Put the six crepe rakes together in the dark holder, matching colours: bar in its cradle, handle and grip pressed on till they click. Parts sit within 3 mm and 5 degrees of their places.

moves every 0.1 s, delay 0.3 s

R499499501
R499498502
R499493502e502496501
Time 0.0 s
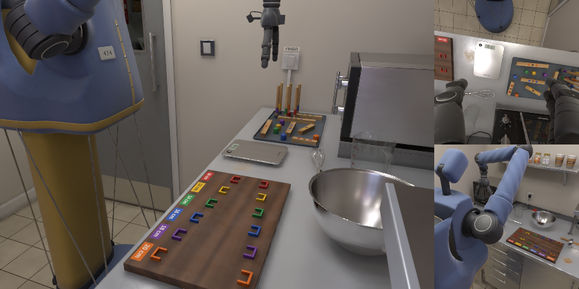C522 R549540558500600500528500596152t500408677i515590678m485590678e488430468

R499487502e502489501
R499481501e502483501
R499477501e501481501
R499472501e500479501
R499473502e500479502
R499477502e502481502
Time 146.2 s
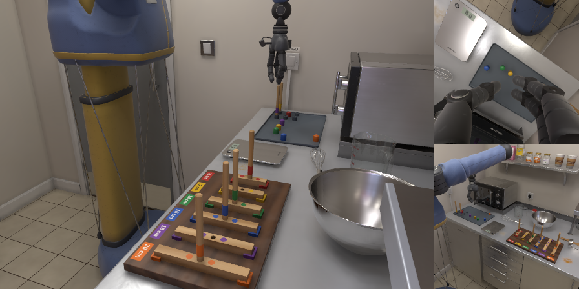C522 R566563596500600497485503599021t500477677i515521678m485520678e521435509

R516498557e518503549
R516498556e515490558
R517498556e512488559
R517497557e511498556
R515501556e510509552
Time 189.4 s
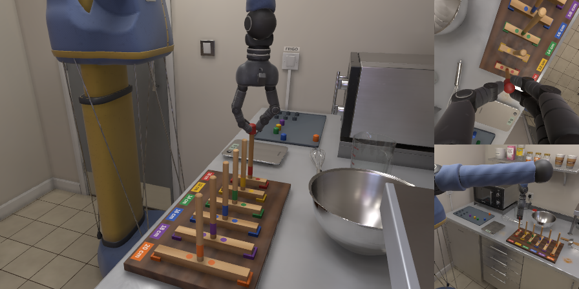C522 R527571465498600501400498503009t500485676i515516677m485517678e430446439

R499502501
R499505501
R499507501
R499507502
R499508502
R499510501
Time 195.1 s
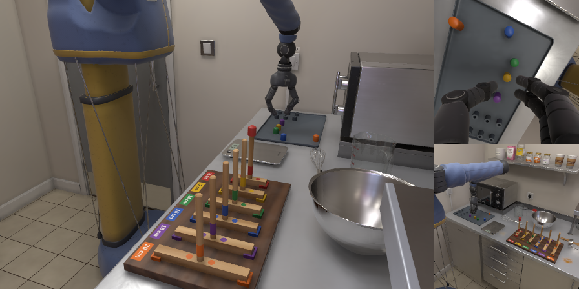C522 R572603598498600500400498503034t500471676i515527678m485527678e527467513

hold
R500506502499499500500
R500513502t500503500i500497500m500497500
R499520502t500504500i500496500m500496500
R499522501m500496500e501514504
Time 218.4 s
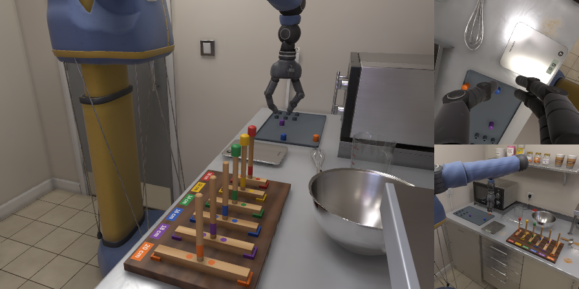C522 R564583548499600500400499502033t500471677i515527678m485527678e498449474

R510542524e519531521
R504537511
R500525504
R498511501
R498503501
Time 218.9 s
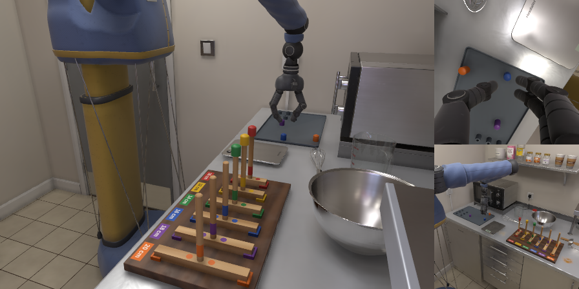C522 R572600567499600500400499502033t500471677i515527678m485527678e514461491

hold
hold
R499505502
R498512502501500499500t500505500i500495500m500496500
R498519501m500495500
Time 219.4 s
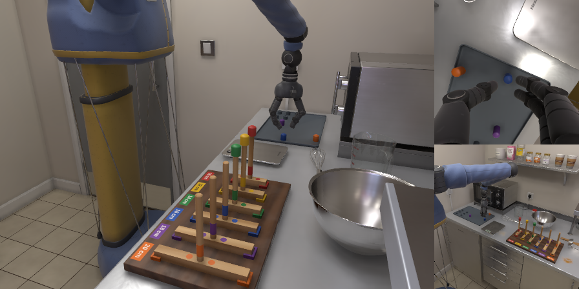C522 R572605567499600500400499502033t500471677i515527678m485527678e515465493

R499522500t500505500i500495500m500495500
R499519501t500505500i500495500m500495500
R499513502t500505500i500495500m500495500
R499506502t500505500i500495500m500495500
Rt500505500i500495500m500495500
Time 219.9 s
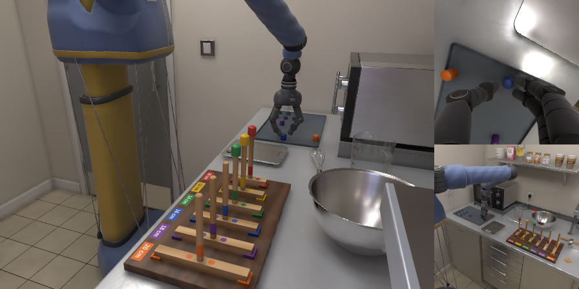C522 R572614568500600501400500502023t500476677i515522678m485522678e515471493

Rt500501500i500498500m500495500
Rt500502499i500498499m500498499
Rt500507497i500495498m500496498
Rt500512495i500492497m500493497
R499494501t500519491i500486494m500487494
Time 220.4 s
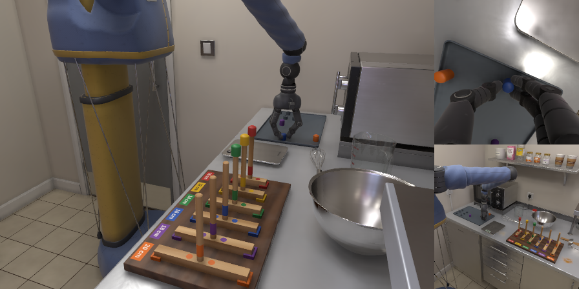C522 R572616568500600501400500502014t500480677i515518679m485517679e515473494

R499487501t500528486i500477490m500478491e500491499
R498474498t500530484i500475489m500476489
R496460494i500475488m500476489
R493452486
R488453477
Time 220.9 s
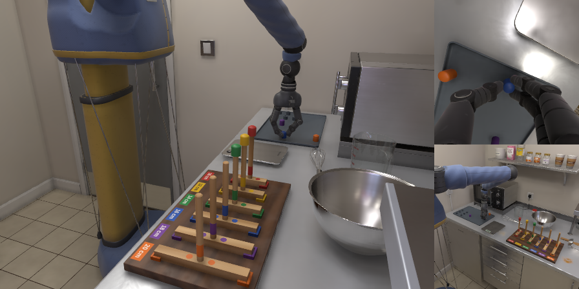C522 R572613567500600501400500502009t500484675i515516678m485516677e515472493

R483460467e474473471
R481468459e469476468
R480475455e465482466
R478479453e463487467
R479478453e463487470
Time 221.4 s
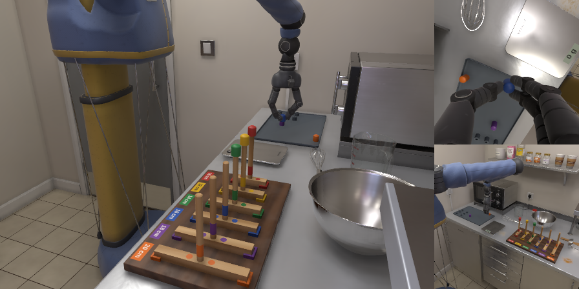C522 R566591555501600501400501502009t500484675i515516678m485516677e506457482

R478479454e461487471
R478479454
R478479453
R478479453
R478479453e459491478
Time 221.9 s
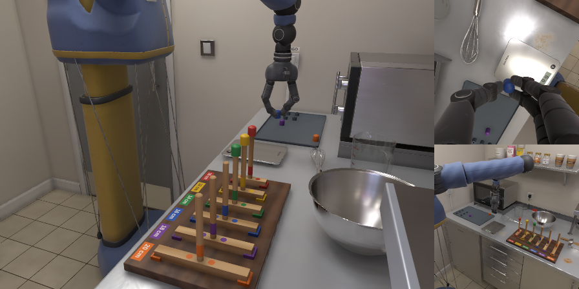C522 R556580530501600501400501502009t500484675i515516678m485516677e486448464

R478480453
R478481453
R477483452
R478484452e459496485
R478486451
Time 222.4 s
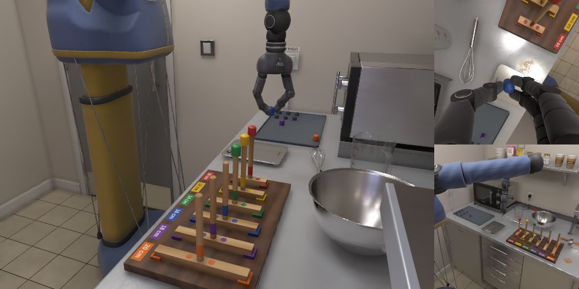C522 R545570504500600501400500502009t500484675i515516678m485516677e462443450

R478487452
R477489451
R477490451e464503491
R477491451e467503493
R477491451e469505494
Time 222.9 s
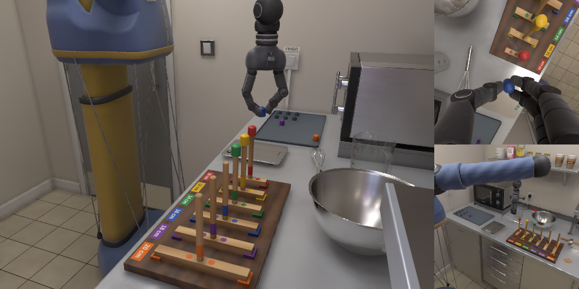C522 R534563478500600501400500502009t500484675i515516678m485516677e439442442

R477492451e469508494
R477492451e471508495
R477492451e475505497
R477492451
R477492451
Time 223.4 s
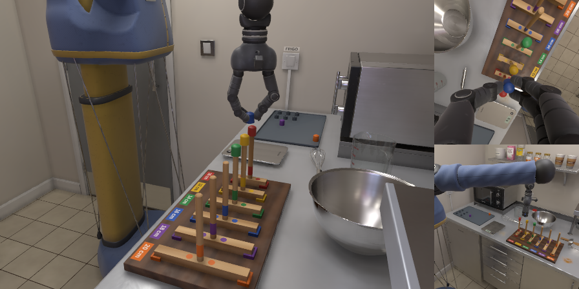C522 R522560451500600502400500502009t500484675i515516678m485516677e420444437

R477492451
R478500454
R481512460e494507499
R486521472e499506499
R494521487e506503500
